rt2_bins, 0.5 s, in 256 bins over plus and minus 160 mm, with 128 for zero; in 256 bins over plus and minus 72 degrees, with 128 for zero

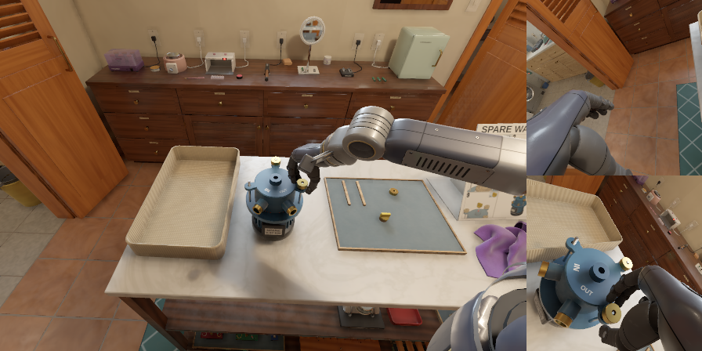R 485 -188 205, -1 -1 -100, 93 36 -1, 32, tips 15 23 125, 24 69 125, 7 70 126, -10 40 66, -21 39 59. L 378 441 308, 0 0 -100, -94 -35 0, 96, tips 15 12 123, 21 -106 124, 4 -106 125, -13 -107 122, -28 -104 102. Base. Head -12 45. Camera 99 -3 641, 70 -15 -70, -21 -98 1

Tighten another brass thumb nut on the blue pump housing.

0 128 128 128 128 128 206 171 128 128 128 128 128 128 128 128 128 128 128 128 128 128 128 128 128 128 128 128 128 0 128 128 128 128 128 128 128 128 128 128 128 128 128 128 128 128 128 128 128 128
